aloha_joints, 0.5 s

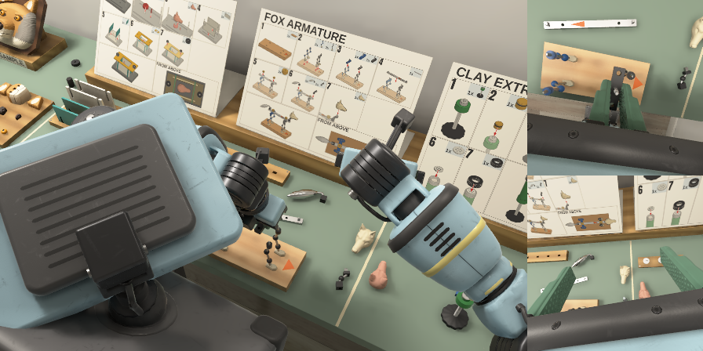R joints 132 44 -72 115 -111 88 60, 566 -168 318, 69 12 -71, 17 -99 0, 110. L joints 123 17 -82 111 -103 99 91, 470 20 154, 31 1 -95, -1 -100 -2, 13. Torso joints 362. Base. Camera -40 -293 991, 56 34 -76, 49 -87 -3
[2.142, 0.305, -1.433, 1.943, -1.799, 1.725, 1.588, 0.12, 2.306, 0.767, -1.260, 2.010, -1.929, 1.540, 1.041, 1.00, 0.362, 0.000, 0.000, 0.000]

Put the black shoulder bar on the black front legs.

[2.121, 0.238, -1.461, 1.896, -1.832, 1.707, 1.635, 0.00, 2.304, 0.768, -1.261, 2.011, -1.931, 1.538, 1.041, 1.00, 0.363, 0.000, 0.000, 0.000]
